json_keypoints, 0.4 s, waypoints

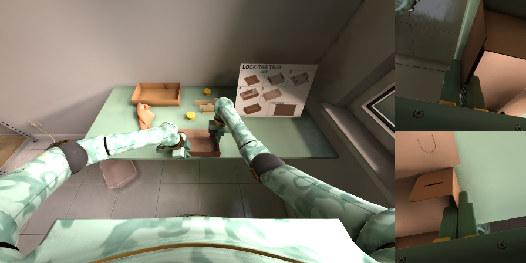R 503 -109 795, -17 2 -98, -2 -100 -2, 0. L 423 45 782, 2 -34 -94, 100 -1 3, 4. Base. Head 0 54. Camera 129 0 1393, 58 0 -81, 0 -100 0
{"right": {"points": [523.8, -111.2, 912.9, 503.4, -98.7, 794.9, 503.0, -118.7, 794.6]}, "left": {"points": [420.3, 85.9, 894.6, 435.3, 45.1, 782.1, 411.2, 45.2, 781.4]}, "base": [0.0, 0.0, 0.000], "head": [0.000, 0.948]}

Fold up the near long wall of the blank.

{"right": {"points": [523.3, -110.8, 913.0, 503.1, -99.0, 794.9, 502.8, -119.0, 794.7]}, "left": {"points": [422.3, 115.2, 905.8, 437.5, 46.6, 807.6, 410.4, 46.8, 807.0]}, "base": [0.0, -0.1, 0.000]}
